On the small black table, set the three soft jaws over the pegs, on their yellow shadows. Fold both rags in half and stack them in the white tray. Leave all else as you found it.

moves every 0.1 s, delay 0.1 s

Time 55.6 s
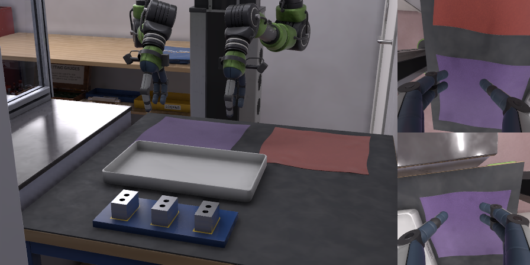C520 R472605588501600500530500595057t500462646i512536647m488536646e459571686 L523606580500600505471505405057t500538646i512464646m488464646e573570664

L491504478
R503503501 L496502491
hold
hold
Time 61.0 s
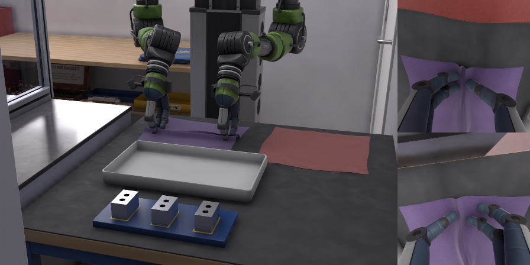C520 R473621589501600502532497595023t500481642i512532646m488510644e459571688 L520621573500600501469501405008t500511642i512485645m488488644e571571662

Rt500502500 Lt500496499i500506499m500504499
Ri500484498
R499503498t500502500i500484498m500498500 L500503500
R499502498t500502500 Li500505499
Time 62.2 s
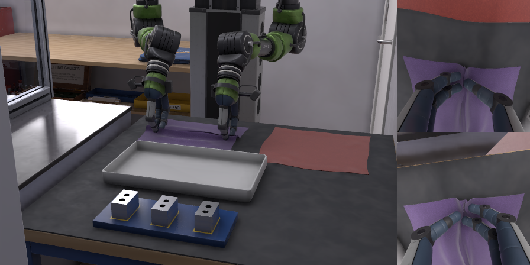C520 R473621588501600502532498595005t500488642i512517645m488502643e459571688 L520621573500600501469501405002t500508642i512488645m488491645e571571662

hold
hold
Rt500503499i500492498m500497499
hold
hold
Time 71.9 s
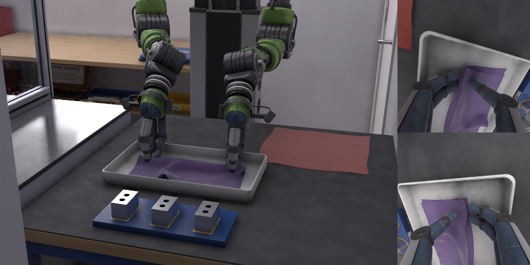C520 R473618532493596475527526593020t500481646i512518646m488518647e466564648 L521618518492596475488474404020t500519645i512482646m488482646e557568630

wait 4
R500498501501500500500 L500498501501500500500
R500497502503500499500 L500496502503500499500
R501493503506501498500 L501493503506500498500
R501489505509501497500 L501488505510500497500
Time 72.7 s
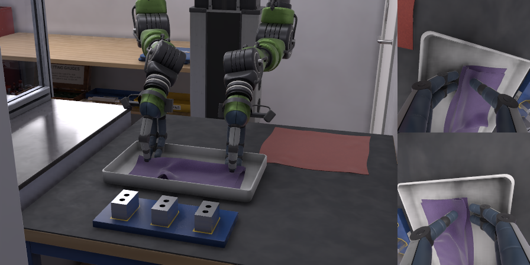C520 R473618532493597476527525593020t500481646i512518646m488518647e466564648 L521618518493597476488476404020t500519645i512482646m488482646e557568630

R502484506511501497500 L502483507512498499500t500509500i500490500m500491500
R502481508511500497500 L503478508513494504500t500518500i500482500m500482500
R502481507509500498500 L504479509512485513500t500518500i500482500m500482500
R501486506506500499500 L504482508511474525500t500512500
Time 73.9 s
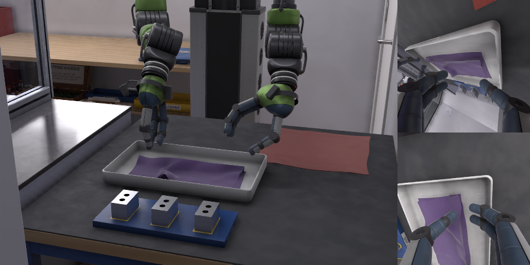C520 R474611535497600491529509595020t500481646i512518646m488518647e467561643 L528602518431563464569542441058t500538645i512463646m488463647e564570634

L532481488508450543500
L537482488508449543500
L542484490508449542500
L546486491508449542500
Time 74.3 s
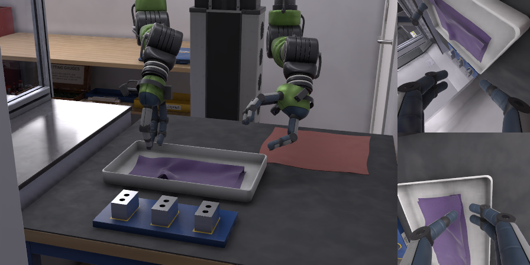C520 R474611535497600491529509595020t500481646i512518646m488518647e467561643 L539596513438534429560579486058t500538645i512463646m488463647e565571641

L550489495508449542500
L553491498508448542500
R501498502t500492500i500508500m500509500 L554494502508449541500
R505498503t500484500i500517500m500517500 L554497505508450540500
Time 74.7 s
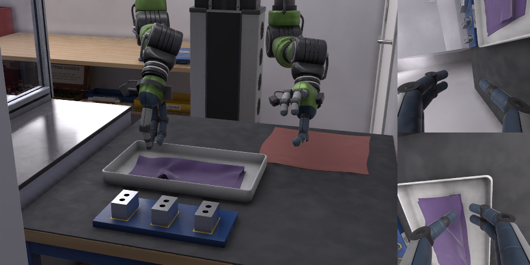C520 R474611535497600491529509595022t500480646i512519646m488519647e467561643 L557592511475521405515597517058t500538645i512463646m488463647e566571647

R516496507501500500500t500482500i500518500m500518500 L553501510508451539500
R533495513502499499500 L553503514508450539500
R551492520504499498500 L552506519508449540500
R565491525504499498500 L550509523508448541500
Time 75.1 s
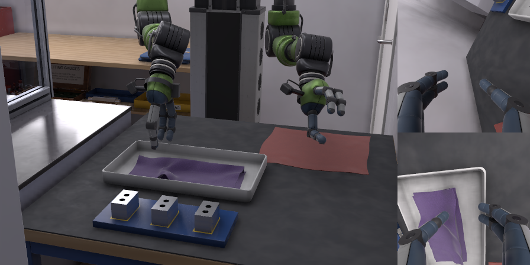C520 R483609539498600493528507596056t500462646i512536646m488536647e469562644 L575593514519528406460590519058t500538645i512463646m488463647e566571649

R572491528504499498500 L547511527508448541500
R574492528504499499500 L543514531508448541500
R574493528504500499500 L538514533509448541500
R575495529504500499500 L533515536509448541500
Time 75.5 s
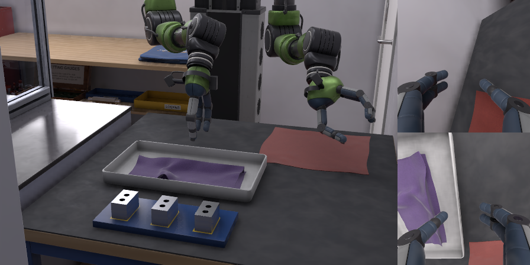C520 R507607547500600498527502596058t500462646i512537646m488536647e477561645 L591598524549553431421560490058t500538645i512463646m488463647e566571649

R576497530 L526514536509448541500
R578499530502500499500 L521514538510448541500
R576500530 L515511537509449540500
R572501529501501500500 L510509535509450539500
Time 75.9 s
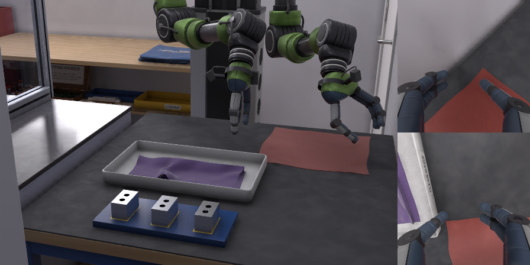C520 R532606557500600500528500596058t500462646i512537646m488536647e488558645 L599604536547582468420525446058t500538645i512463646m488463647e567571646

R562501525501501500500 L505507533509452538500
R548501520 L501505530510452539500
R532500513 L499503526509457535500
L498501520507466528500
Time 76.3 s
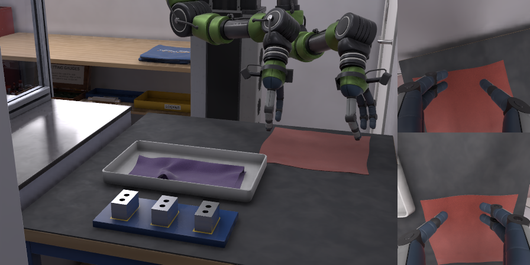C520 R550607564500600501529499596058t500462646i512537646m488536647e497554644 L600607547516599496454504411058t500538645i512463646m488463647e569571644

R506499503 L497499513505478518500
L497499507502488509500
hold
hold
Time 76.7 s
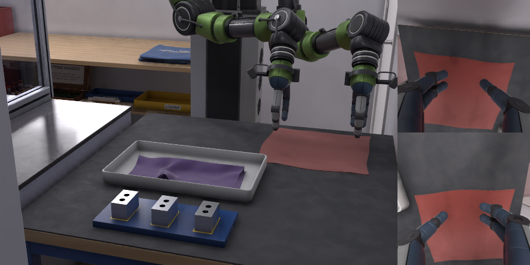C520 R552607564500600501528499596058t500462646i512537646m488536647e498553644 L599607550500600501471501404058t500538645i512463646m488463647e570571643

L500499502500500500500
hold
hold
hold
hold
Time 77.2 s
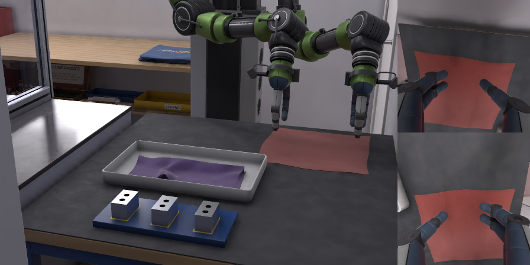C520 R552607564500600501528499596058t500462646i512537646m488536647e498553644 L599607550500600501472501404058t500538645i512463646m488463647e570571643

R499499502
L499498501
R499499502
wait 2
R499508502500501500500 L499508500500501500500
R499517502 L500518499
R499527502500502500500 L500528498500502500500
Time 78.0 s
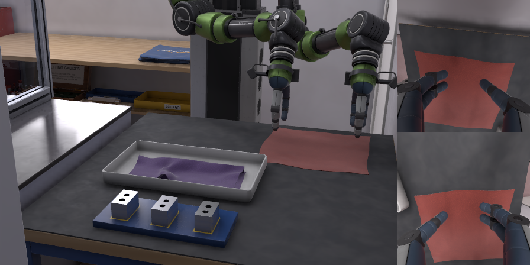C520 R552608564500600501529499596058t500462646i512537646m488536647e498553644 L599608550500600501471501404058t500538645i512463646m488463647e570571643

R499531502 L500533498500502500500
R499528501 L500529499
R499521501 L499522501
hold
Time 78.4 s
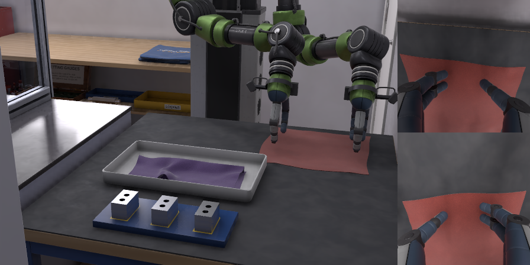C520 R552618564500600502530499595058t500462646i512537646m488536647e498553643 L599618549500600502470502405058t500538645i512463646m488463647e570571644

R499504502 L499505502
hold
hold
hold
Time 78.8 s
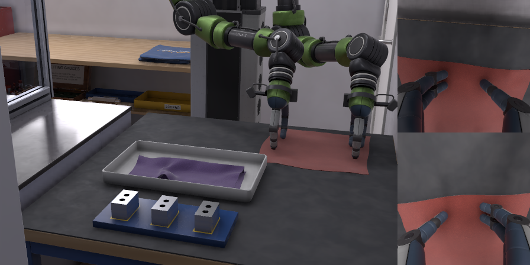C520 R552620565500600501530499595058t500462646i512537646m488536647e498553644 L599620549500600502469502405058t500538645i512463646m488463647e569571644

hold
R500501501 L500500501
R499503501 L500502501
R499505501 L499504501
R499505501 L499505501
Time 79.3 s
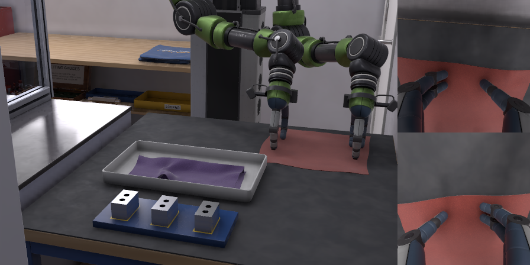C520 R552620564500600501530499595057t500462646i512537646m488536647e498553643 L599620549500600501469501405057t500538645i512463646m488463647e569571644

R499506501
R499505501
hold
R499504501m500501500 Lt500501501i500500501
L500504502
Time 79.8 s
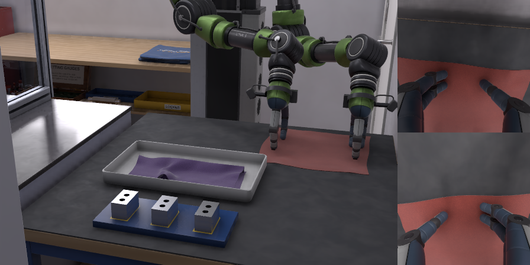C520 R552620564500600501530499595058t500462646i512537646m488537646e499552643 L599620549500600501469501405058t500537645i512463647m488463647e569571644

Rt500504500i500496501m500496500 Lt500496501i500504501m500504500
Rt500505500i500495500m500495500 L500504502t500495500i500505500m500505500
Li500505500m500505500
Rt500501500i500495500m500495500 Lt500499500m500505500
R499503502i500499500m500495500 Li500501500m500505500
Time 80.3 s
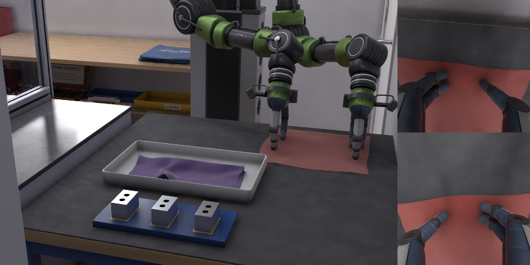C520 R552620564500600501530499595055t500463646i512537647m488533647e499552643 L599620549500600501470501405053t500535645i512463647m488467646e569571644

L499503501m500505500
Rt500501500m500495500 Lt500501500m500505500
R499504501t500501500m500495500
Rm500495500 Lm500505500
hold
Rt500501500m500495500
Rm500498500 L499504501t500498500i500502500m500502500
R499503501500501500500t500505499i500497500m500496499 Lt500493499i500505499m500506499
Rt500509498i500493499m500493498 Lt500489498i500508499m500509498
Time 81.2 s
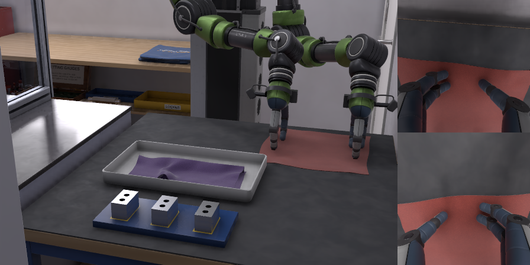C520 R552620565500600501530499595054t500462645i512536646m488530647e498553643 L599620549500600502470502405052t500535645i512464646m488468647e570571644

Rt500513498i500490499m500490498 Lt500488498i500510499m500510498
R499503501500500500500i500490499m500490498 Lt500490498i500509499m500512498
Rt500509499i500489499m500492499 Lt500493499i500509499m500512498
Rt500507499i500488499m500493499 Lt500494499i500510499m500509499
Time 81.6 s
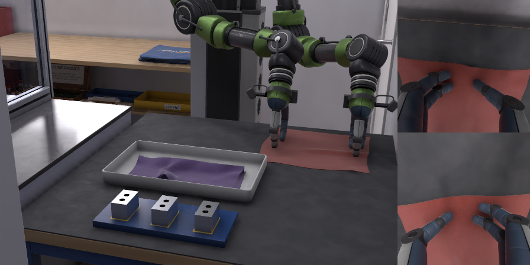C520 R552621565500600502531498595036t500474643i512534646m488520645e499553643 L599621550500600502470502405032t500523643i512468646m488478645e570571644

Rt500506499i500487499m500494500 Lt500495499i500511499m500506499
Rt500505500i500486499m500495500 Lt500496500i500512499m500505500
Rt500504500i500486499m500496500 Lt500496500i500513499m500504500
Rt500504499i500487498m500496499 Lm500503500
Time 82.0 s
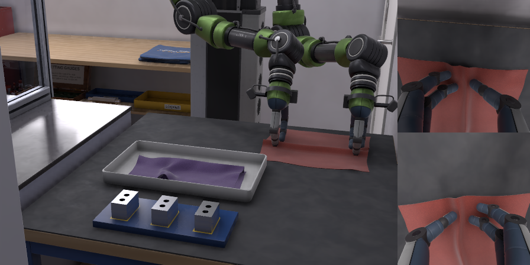C520 R552621565500600502531498595024t500480643i512529646m488514644e499552643 L599621550501600502470502405023t500518643i512471646m488485644e569571644

Rt500504499i500487498m500496499 Lt500496499i500513498m500503499
Rt500504499i500488498m500496499 Lt500496499m500503499
Rm500497500 L499502500i500512498
Rt500503500i500491499m500497500 Lt500497500m500503500
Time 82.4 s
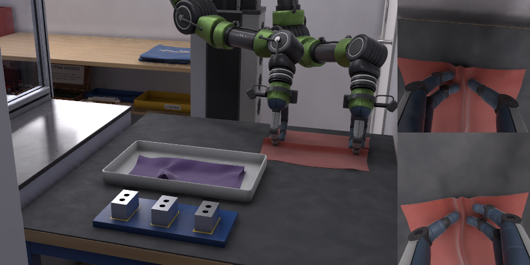C520 R552621565500600502531498595015t500484642i512523645m488510643e499553643 L599621550501600502470502405016t500514642i512476645m488487644e569571644

Ri500491499 L499502500i500509499m500503500
R498503500t500503500m500498500 Lt500497500i500508499m500503500
Ri500491499m500497500 Lm500503500
Rt500502500 Lt500497499i500506499m500504500
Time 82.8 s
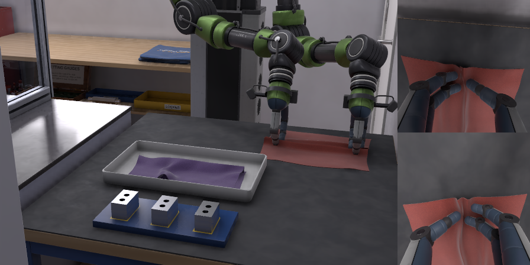C520 R552621565500600502531498595010t500487642i512521645m488507644e499553643 L599621550500600502470502405010t500512642i512482645m488489644e569571644

R498502499t500502500i500490499 L499503500t500497499i500506499
Rt500502500m500498500 Li500506499m500504500
Rt500503500i500490498m500498500 Lt500497500i500506499
Ri500490498m500497500 Li500507499
Ri500490498 Lt500498500m500502500
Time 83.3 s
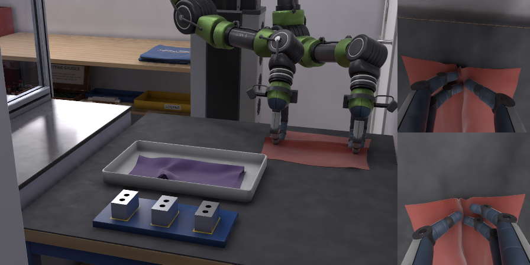C520 R552621565500600502531498595004t500490642i512518646m488505644e499552643 L599621550500600502470502405005t500510642i512483645m488493644e569571644

Rt500503499m500497499 Lt500498499i500508499m500503499
Ri500491498m500497499 Lt500497499
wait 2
Rt500504499m500497499
Li500508498
R498500500 L499501500
R498495500i500492498m500496499 L499495500
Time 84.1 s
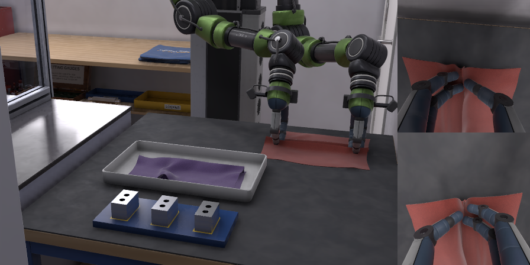C520 R552621565500600501531499595002t500490643i512514645m488504644e499553643 L599621550501600502470502405003t500509642i512483645m488493644e569571644

R498487500 L499486500
R498477501t500504498 L500475500t500497499m500503499
R498466501t500505498i500496499m500495499 L499464501499501500500i500504499
R498457502 L498456502t500497499m500503499
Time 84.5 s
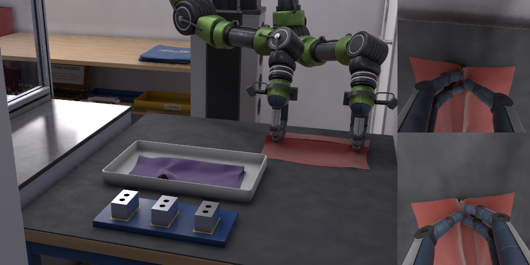C520 R552616564500600501531499595000t500491643i512508644m488504644e498554644 L599616549500600502469502405000t500508642i512489644m488494644e570571644

R496451500499500500500 L496450500
R492449497i500497499m500495498 L493448497499501500500i500503500m500504499
R487449493498500501500 L487449492498501501500
R479450488497500501500 L480450488497502501500t500496499
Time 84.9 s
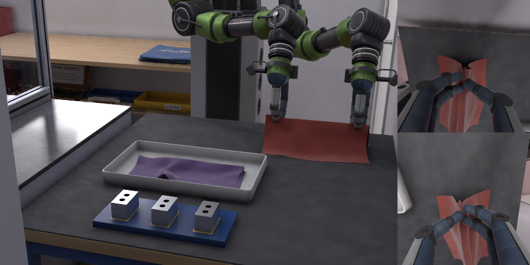C520 R550601564500600500531500595000t500490643i512508644m488503645e497554644 L598600549500600500469500405000t500508642i512490644m488494644e571570640

R472452483496500502500m500495498 L471452483496503502500i500503499m500504499
R463457478495500502500 L463456478495504502500i500503499
R455465473494500502500t500506498 L455464473494504502500t500495499i500504499
R449474469494500502500 L449473469493504502500m500505499
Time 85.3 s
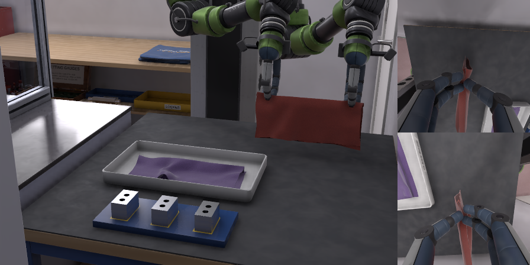C520 R541586557499600496531505595000t500490643i512508644m488503645e494554641 L589586542498600496466495406000t500508643i512490645m488495645e571569634

R445482466493500503500 L445481467493505502500t500495498
R443488465492499503500 L443488465492505502500t500494497i500504498m500506498
R442494465492499503500i500497499m500494498 L442493465492505502500i500505499
R441497464492499503500 L442497464491505502500
